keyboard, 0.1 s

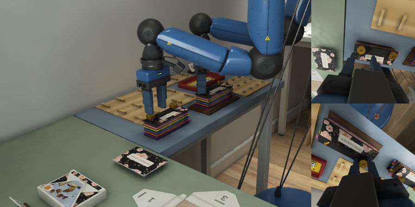R 136 432 1171, 0 100 0, -3 0 -100, 26. L -24 412 980, 0 100 0, 69 0 73, 45. Base. Camera 504, -2 38 93, 100 6 0

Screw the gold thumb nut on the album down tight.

R> e6 x26
